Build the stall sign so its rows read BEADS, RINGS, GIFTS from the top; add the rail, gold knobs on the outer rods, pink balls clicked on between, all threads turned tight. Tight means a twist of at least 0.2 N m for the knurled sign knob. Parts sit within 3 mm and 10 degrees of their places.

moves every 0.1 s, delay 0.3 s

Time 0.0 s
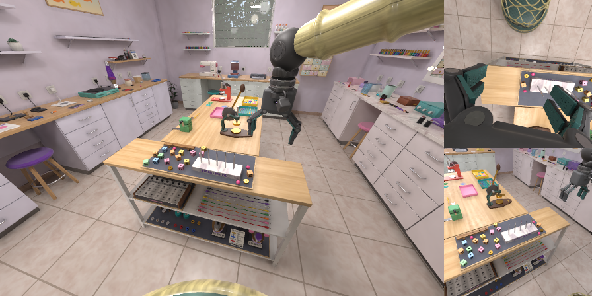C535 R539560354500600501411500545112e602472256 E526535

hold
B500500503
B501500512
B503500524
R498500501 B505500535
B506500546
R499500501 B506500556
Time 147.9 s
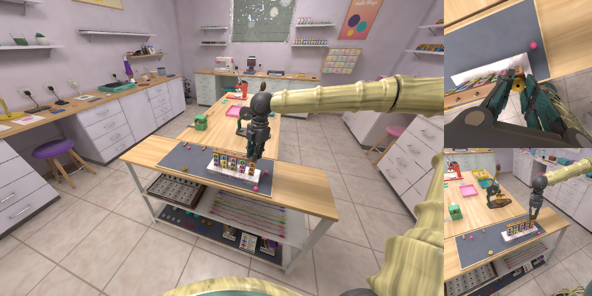C536 R536604380500600500548500412022e639524323 E488536

R499502499500553500500
R499502499500555500500e492484496
R499502499500555499500
R499502499500555499500e490482495
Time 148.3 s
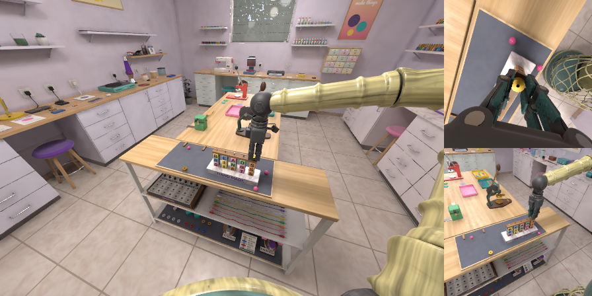C536 R536604380500600500473500404022e636519321 E488536

R499502499500554499500
R499502499500555500500e487480494
R499502499500555499500
R499502499500555499500e483477494
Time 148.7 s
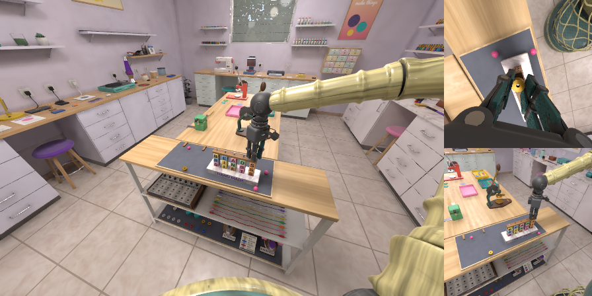C536 R536604380500600500412500453022e633511319 E488536

R499502499500556500500
R499502499500555500500e478475493
R499502499500554499500
R499502499500555500500e473473492
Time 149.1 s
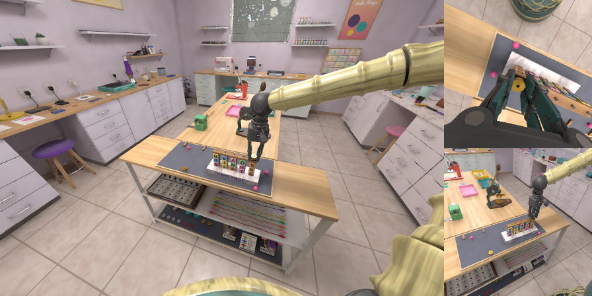C536 R536604380500600500405500532022e627502316 E488536

R499502499500555500500
R499502499499555499500e467472491
R499502499499555499500
R499502499500555500500e461472490
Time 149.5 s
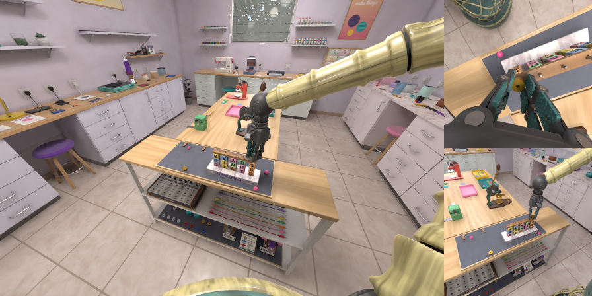C536 R536604380499600501458499591022e617490312 E488536

R499502499500549499500e456472490
R499503499499538499500e447472488
R499502499500527500500e450476489
R499502499500516499500e464484493
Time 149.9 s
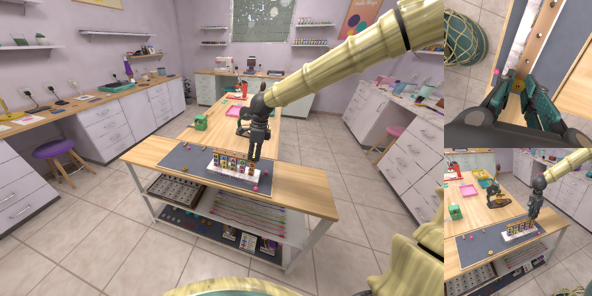C536 R536605380500600500536500593022e602478308 E488536

R500502499499508499511e479492497
hold
hold
hold
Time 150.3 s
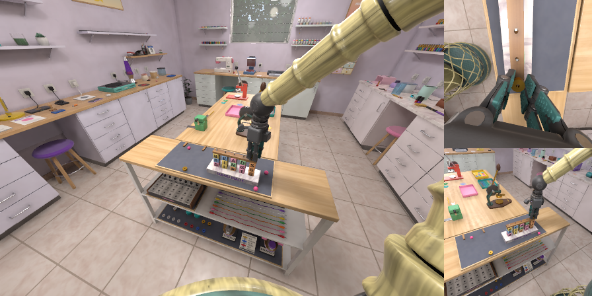C536 R536604380500600500566500575022e584469303 E488536

hold
R499500500
hold
hold
hold
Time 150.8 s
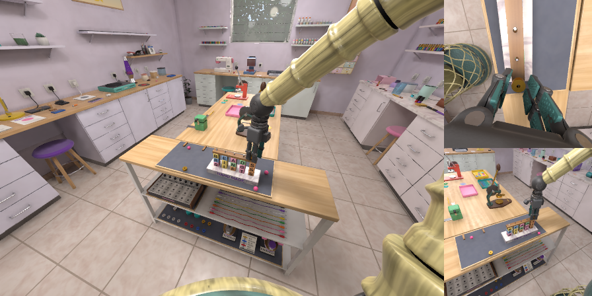C536 R536605380500600500567500574034e582468303 E488536

R500500500500488501500e503500500
R500500500500475501500e514505502
R500500500500463500500e531513506
R500500499500452500500
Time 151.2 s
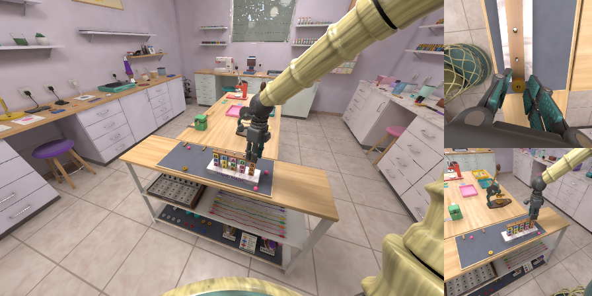C536 R535605380500600500565500576034e582468303 E488536

R500500500500448500500e545524511
R500500500500448500500
R500500500500447500500e541528512
R499500500500447501500
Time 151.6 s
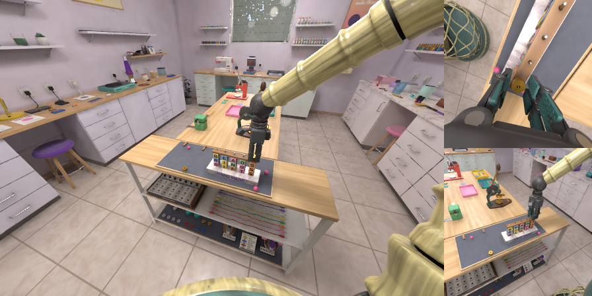C536 R535605380500600500510500600034e592473305 E488536

R500500500499447501500e535529512
R500499500499447500500e531529511
R499500500500448500500e528529511
R499500499500448500500
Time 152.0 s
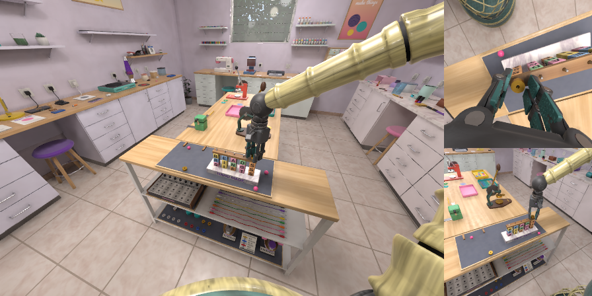C536 R535605380500600500436500577034e610484310 E488536

R500500499500447500500e522526509
R500500500500447500500
R500500500500448500500e517525508
R499500500499447500500
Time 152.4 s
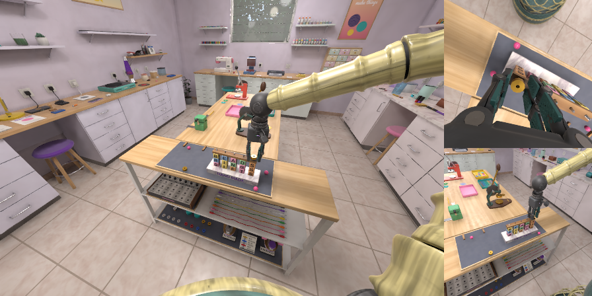C536 R535605380500600500402500518034e622496314 E488536

R499500500499447500500e514522507
R499500500500447501500
R500500499500447501500e512520506
R500500499500447500500
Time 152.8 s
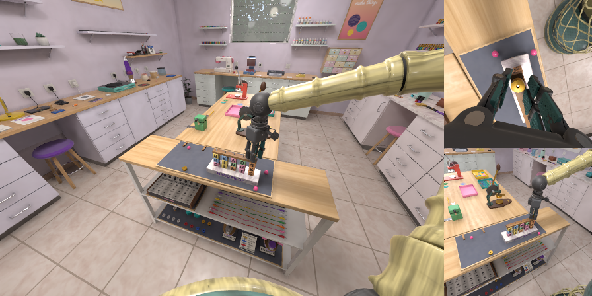C536 R536604380500600500424500435034e630507318 E488536

R499500500500447500500e508518506
R499500500500447500500
R500500500500448500500e508517505
R500500499500447500500
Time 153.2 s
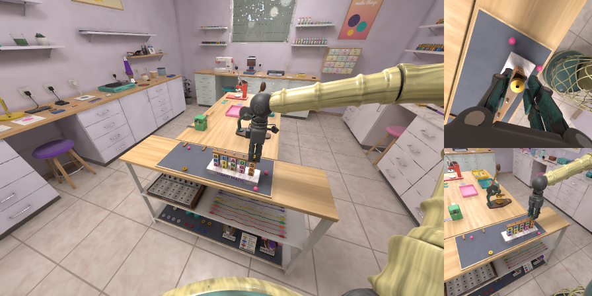C536 R535605380500600500494500400034e635515320 E488536

R499500500499447500500
R499500500500449500500
R499499500500458501500
R500500499500468500500
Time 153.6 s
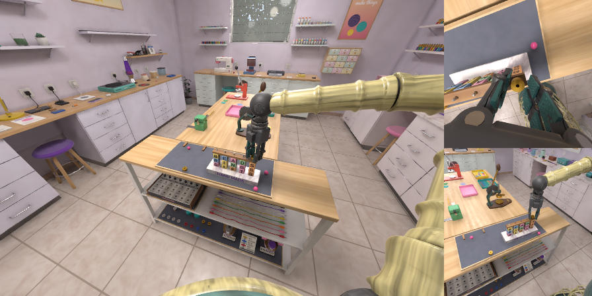C536 R536605380500600500567500425034e638522323 E488536

R500500500500480500500
R499499500500489500500
hold
R500500499500499500500
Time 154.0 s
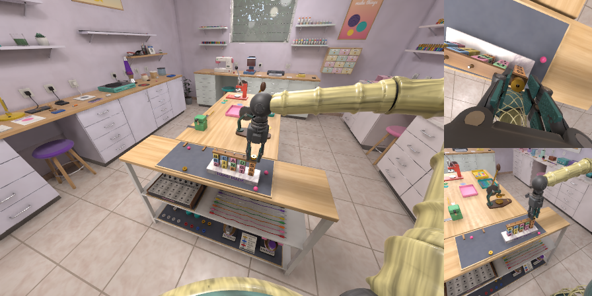C536 R535605380500600500595500470034e639525324 E488536

hold
R499500500500500500467
R499499500
hold
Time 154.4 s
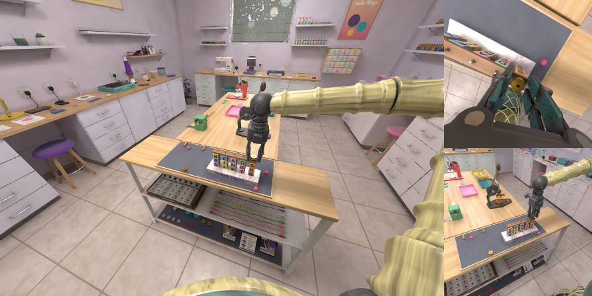C536 R536605380500600500598500480034e639526324 E488536

hold
R500499499500506500500
R500499499500518500500
R499499499500531500500
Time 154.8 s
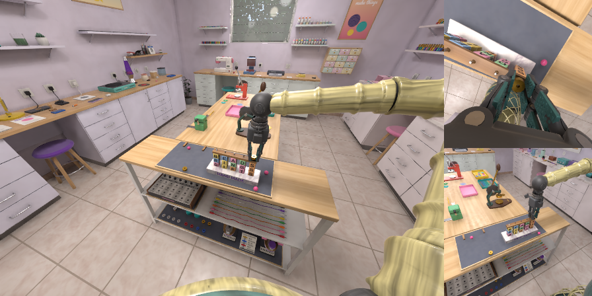C536 R535605380500600500598500480021e639526324 E488536

R499499499500543500500e495489497
R499499499500550500500
R500499499500554500500e494486495
R500500499500554499500
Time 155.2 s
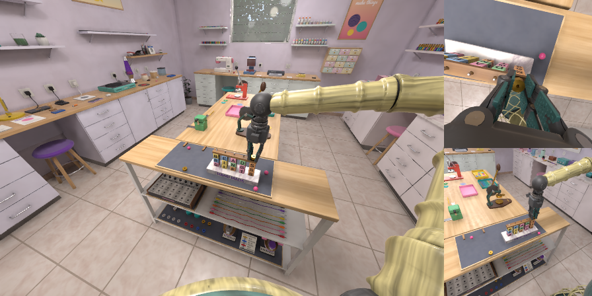C536 R535605380500600500586500449021e638523323 E488536

R500500499500553499500e492484496
R500500499500553500500
R500500499500553500500e490482495
R500500499500553499500
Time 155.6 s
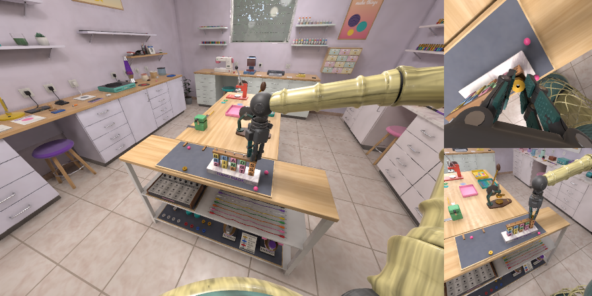C536 R535605380500600500524500403021e636517321 E488536

R500500499500554499500e487480494
R499500499500555499500
R500500499500556499500e483476493
R500500499499555499500
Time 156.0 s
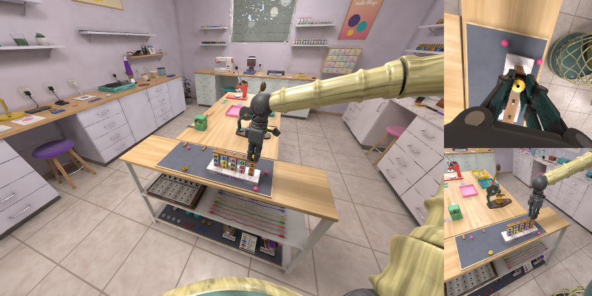C536 R536605380499600500448500415021e632509319 E488536

R500500499499556499500e479474492
R499500499500556499500
R499500499500555499500e473471490
R499500499500555499500
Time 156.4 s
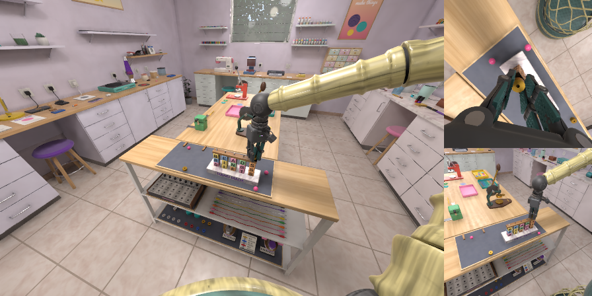C536 R536605380499600500402500481021e625500316 E488536

R499500499500556499500e467470489
R499500499500555499500
R499500499500555499500e460471489
R499500499499556499500
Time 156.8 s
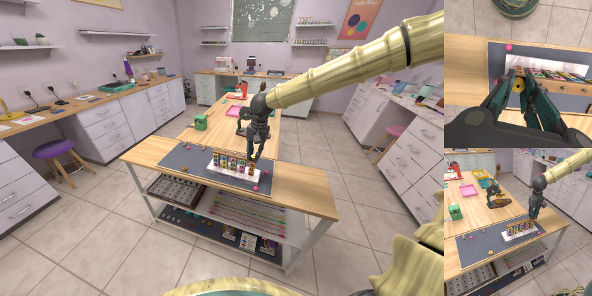C536 R535605380499600500420499560021e613487311 E488536

R499500499499556499500e453473489
R499500499500552499500
R499500499500542499500e461482492
R499500499500531499500
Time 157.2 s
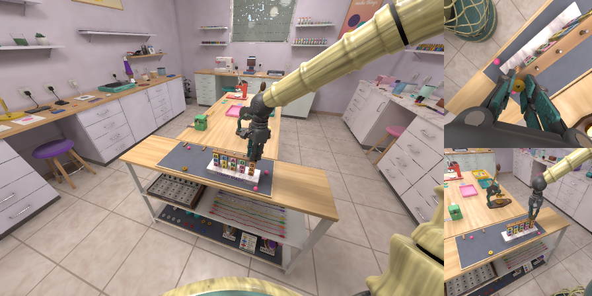C536 R535605380499600500480500598021e597475306 E488536

R499500499500519499500
R499500499499510499512
hold
hold
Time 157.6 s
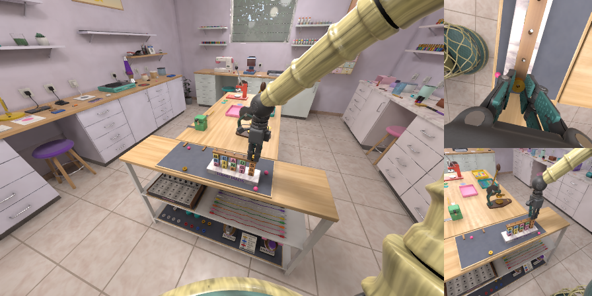C536 R536605380499600500546500589021e581468303 E488536

hold
hold
hold
R500500500500488500500e513505501
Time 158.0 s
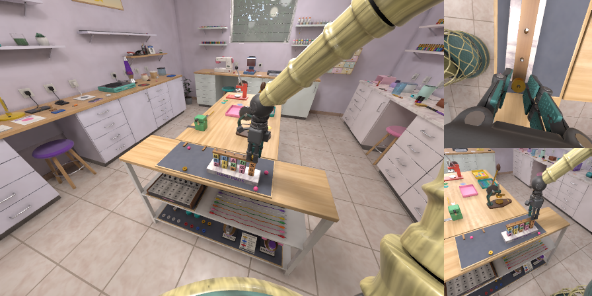C536 R535605380500600500551500586033e578467302 E488536

R500500500500475500500
R501500500500462501500e537515507
R500499500500453501500e545520510
R500500500500448500500e546524512
R500501500500448500500
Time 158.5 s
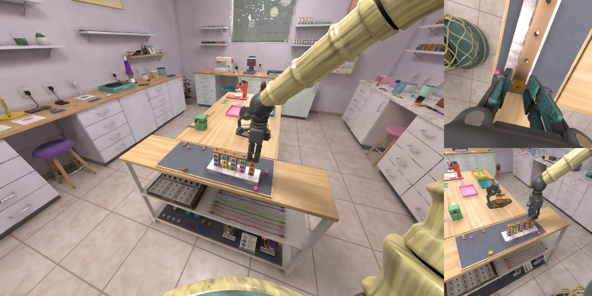C536 R536605380500600500535500594033e583468303 E488536

R499500500500447500500e541527512
R500499500500447500500
R500500500500447500500e535530512
R499500500499447500500
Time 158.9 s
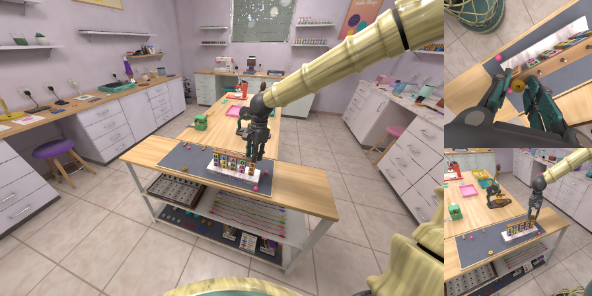C536 R535605380500600500462500593033e601478308 E488536

R500501499499448500500e528529511
R500500499500447501500
R500500499500446501500e524527508
R500500500500447500500e519526509
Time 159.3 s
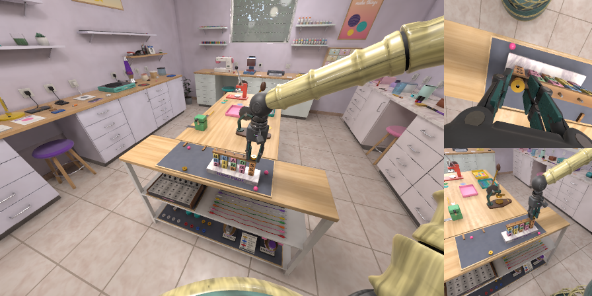C536 R535605380501600500404501529033e616490312 E488536

R499500500500447500500
R499500500500447500500e515523508
R499500500500448500500
R500501500499447500500e512522508
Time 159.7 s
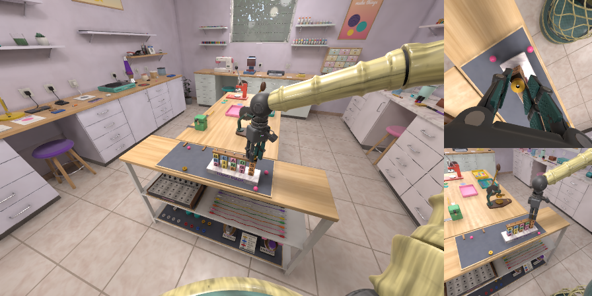C536 R536605380500600500408500460033e626502316 E488536

R500500500499448500500
R499500499500447500500e510519506
R499499499500447500500
R499500500500447501500e508517505
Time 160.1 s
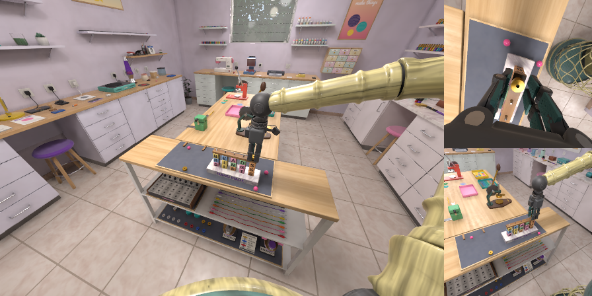C536 R536605380500600500474500404033e632511319 E488536

R500500500500447501500
R500500500500447500500e507516505
R500499500500447500500
R499500500500449500500
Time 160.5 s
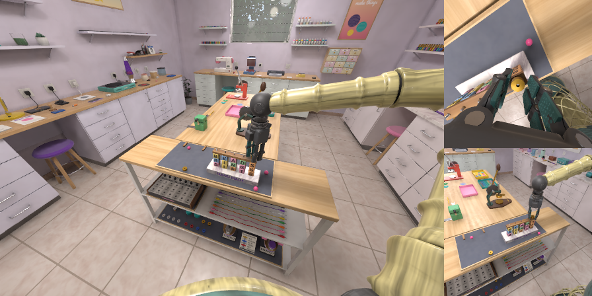C536 R536605380500600500550500413033e636518322 E488536

R499500500500457500500e505512503
R499500499500469500500
R500500500500480500500
R500500500500489500500
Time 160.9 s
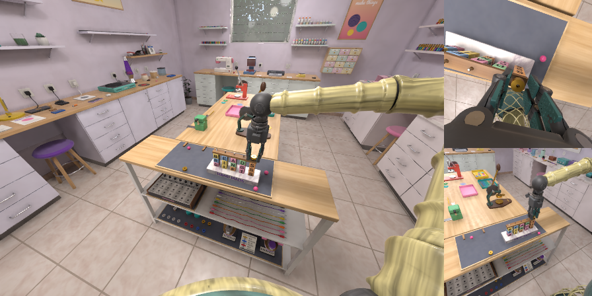C536 R535605380500600500596500472033e639524323 E488536

hold
R499500499500499500500
hold
R500499500500500500467
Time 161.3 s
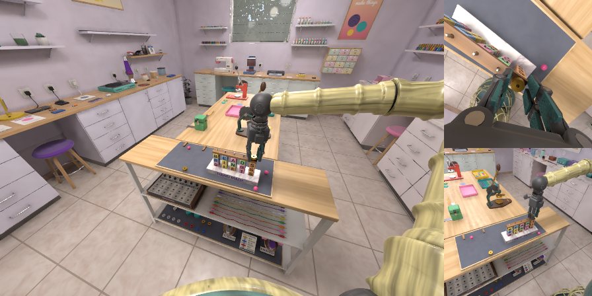C536 R536605380500600500600500499033e640527324 E488536

hold
hold
hold
R499500499500506500500
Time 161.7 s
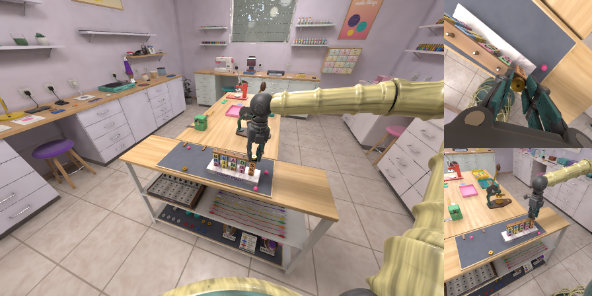C536 R536605380500600500600500499022e640527324 E488536

R499500499500518500500
R499500500500531500500e498494498
R500500499500543500500
R500500499500550500500e496488496
